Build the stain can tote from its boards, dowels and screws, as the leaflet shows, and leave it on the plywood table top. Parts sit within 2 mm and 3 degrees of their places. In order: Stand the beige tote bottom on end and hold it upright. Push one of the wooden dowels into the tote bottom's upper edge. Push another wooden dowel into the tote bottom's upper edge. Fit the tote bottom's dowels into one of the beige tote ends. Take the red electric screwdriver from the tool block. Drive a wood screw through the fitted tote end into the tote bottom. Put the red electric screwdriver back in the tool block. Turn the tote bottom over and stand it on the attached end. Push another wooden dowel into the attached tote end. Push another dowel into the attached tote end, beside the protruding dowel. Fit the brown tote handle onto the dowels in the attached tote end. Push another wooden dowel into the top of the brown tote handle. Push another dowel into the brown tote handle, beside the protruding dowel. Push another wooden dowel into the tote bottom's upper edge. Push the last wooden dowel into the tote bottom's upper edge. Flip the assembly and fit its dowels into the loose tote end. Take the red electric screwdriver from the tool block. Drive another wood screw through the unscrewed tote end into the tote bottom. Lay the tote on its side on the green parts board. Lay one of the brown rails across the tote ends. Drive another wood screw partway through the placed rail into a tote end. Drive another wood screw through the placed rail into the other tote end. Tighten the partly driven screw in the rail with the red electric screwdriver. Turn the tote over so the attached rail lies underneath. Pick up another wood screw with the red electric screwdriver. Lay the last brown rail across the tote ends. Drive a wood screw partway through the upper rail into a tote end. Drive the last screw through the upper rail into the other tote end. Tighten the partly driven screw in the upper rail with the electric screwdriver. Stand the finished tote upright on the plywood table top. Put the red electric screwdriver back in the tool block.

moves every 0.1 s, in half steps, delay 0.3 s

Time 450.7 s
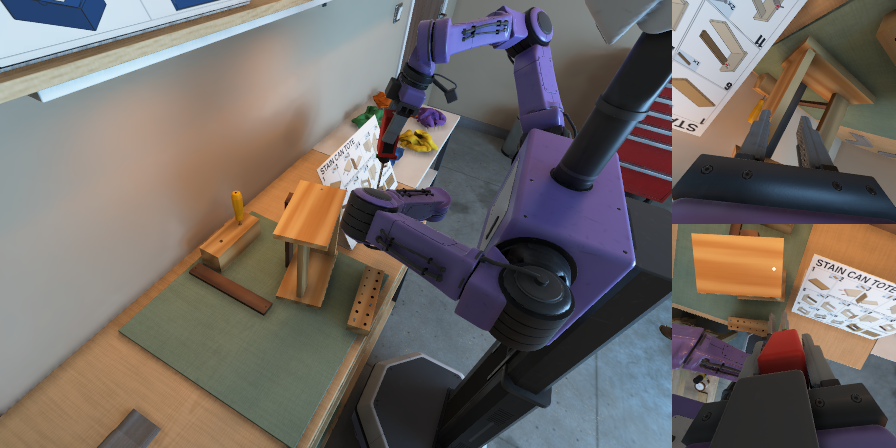C544 R537611434474597500500500600046e621562481 L529681428415551513504531405036e522618367

L488496510494514536500e520598457
L487496495492510537500e526592456
L487498485488504536500e528584455
L489500477486500538500e530576455
L492500472486498536500e532568458
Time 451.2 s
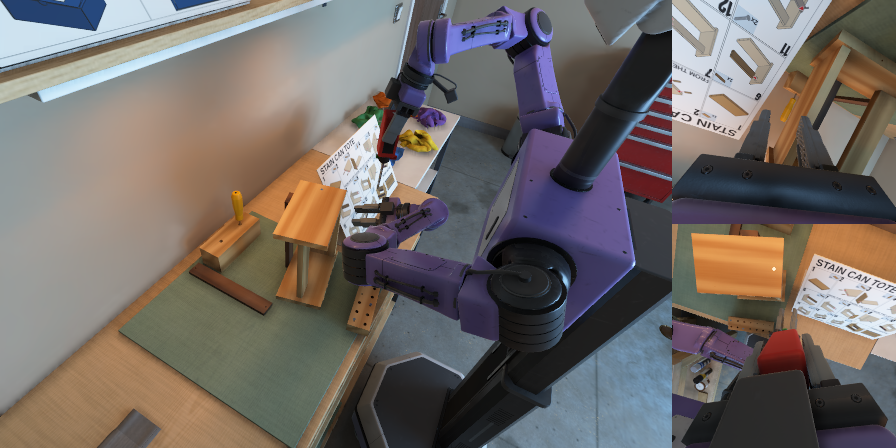C544 R537611434474597500500500600046e621563481 L527681437410533529480527406036e524640359

L495500468486496534500e531558460
L499500467485494530500e528548463
L501502469486494526500e527540471
L501502476489494520500e522532476
L502502482493496515500e516522481
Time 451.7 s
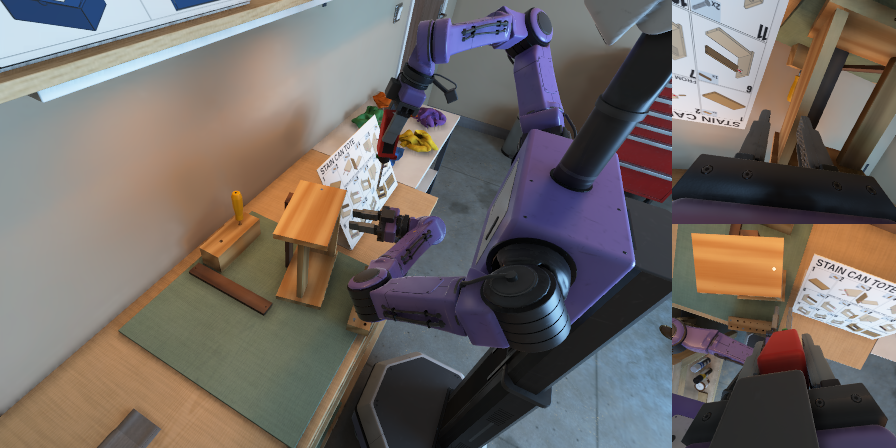C544 R537611434474597500500500600046e621563481 L524680432405512527474512404036e531656350

L501500488
L501500494497498503500
hold
L500500498
hold
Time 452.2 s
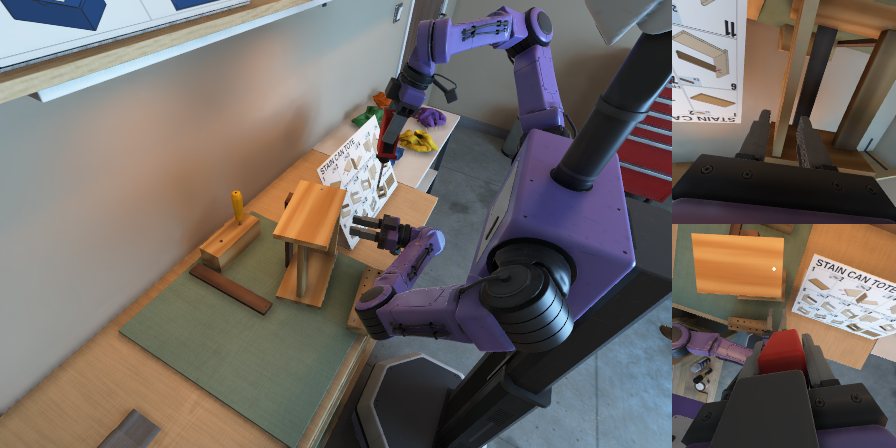C544 R537611434474597500500500600046e621562481 L525681427403501523477501403036e535662345

hold
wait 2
L500496500
L500494500
L500494498
hold
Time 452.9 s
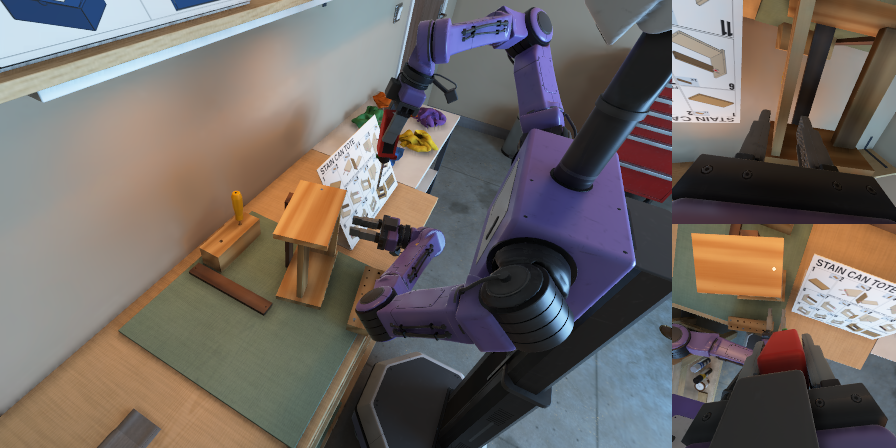C544 R537611434474597500500500600046e621562481 L524681427403500523477500403036e535663344

hold
hold
L472498506500502502514e490498492
L442500514500504502500e477488491
L418502519e465478492
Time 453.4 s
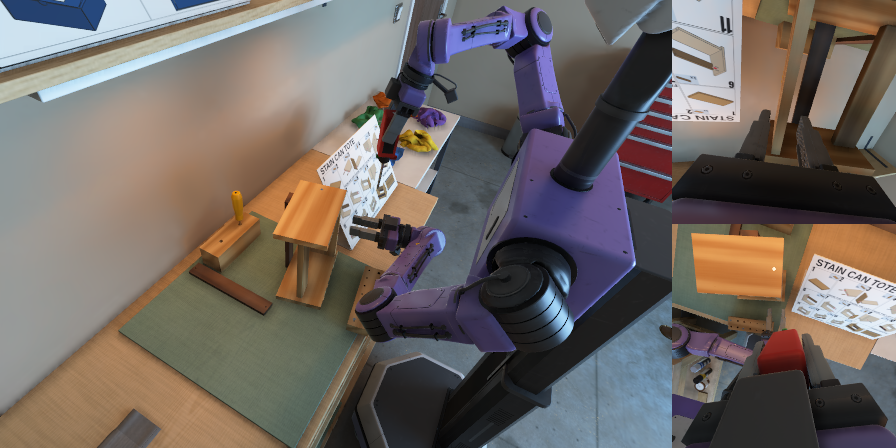C544 R537611434474597500500500600046e621562481 L524680427403500523477500403036e535663344

L414502520e463470500
L416500521e464466506
L422498520e468466507
L446498513e476476505
hold
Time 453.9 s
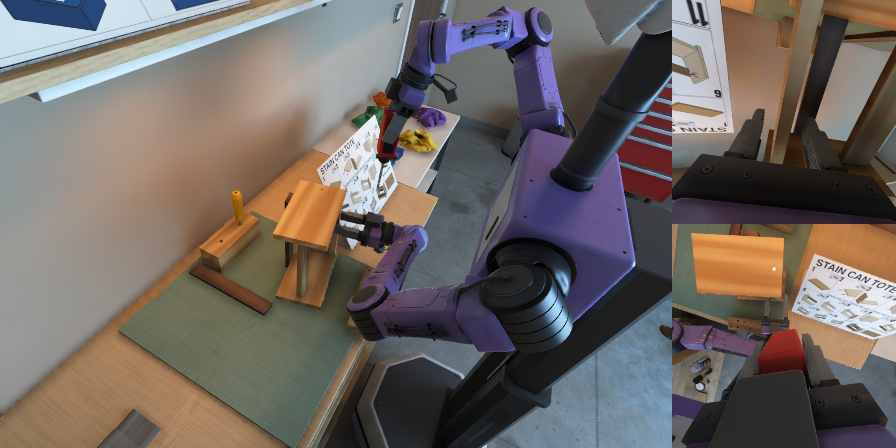C544 R537611434474597500500500600046e621563481 L511680430403499524476500403050e531660343

hold
hold
hold
hold
hold
